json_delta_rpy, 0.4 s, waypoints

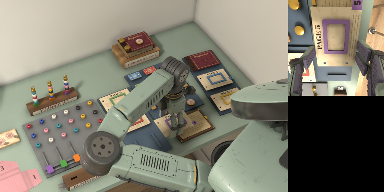R 547 -155 71, 0 1 -100, -93 36 0, 80. Base. Camera -27 693 1328, 42 -52 -74, -76 -64 2

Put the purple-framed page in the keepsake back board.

{"arm": {"position": {"x": -24.5, "y": -63.8, "z": -7.3}, "rotation": {"roll": -0.5, "pitch": 0.1, "yaw": 0.0}, "grip": 0.63}, "base": {"forward": -0.1, "left": 0.2, "turn_left": 0.0}}
